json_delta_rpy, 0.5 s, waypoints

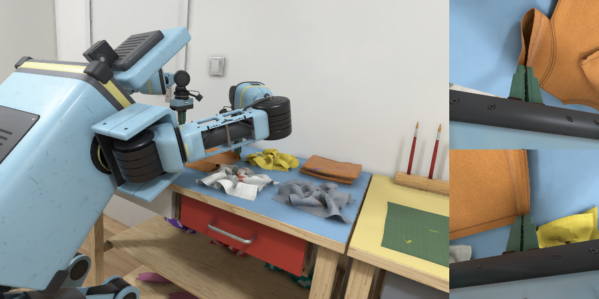R 607 -248 820, 11 0 -99, 99 0 11, 2. L 668 78 862, 9 0 -100, -100 -1 -9, 2. Base. Camera -298 -696 1058, 85 47 -23, 50 -86 9

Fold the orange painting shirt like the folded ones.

{"right": {"position": {"x": -20.7, "y": 0.3, "z": 14.2}, "rotation": {"roll": 0.0, "pitch": -6.5, "yaw": -0.1}, "grip": 0.00}, "left": {"position": {"x": -53.3, "y": -0.2, "z": 32.7}, "rotation": {"roll": -0.4, "pitch": -4.1, "yaw": 0.0}, "grip": 0.05}, "base": {"forward": 0.0, "left": -0.1, "turn_left": 0.0}}
